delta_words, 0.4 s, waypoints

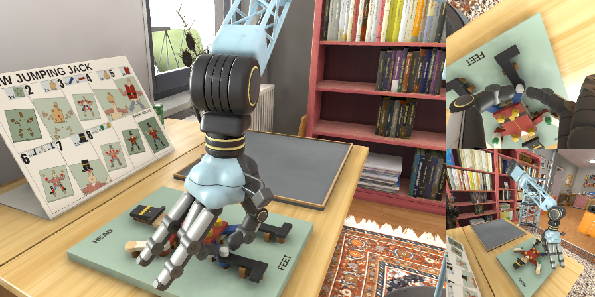R -5 367 496, -3 100 -2, -84 -3 -54, 19, tips 0 -23 158, 30 122 160, 0 20 160, -30 125 157. Base. Camera 421, 0 35 94, 100 1 0

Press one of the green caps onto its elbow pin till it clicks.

R left 15 up 27 away 14 ccw 4 open 17t500491500i500503497m500510500r500499501 B500500500
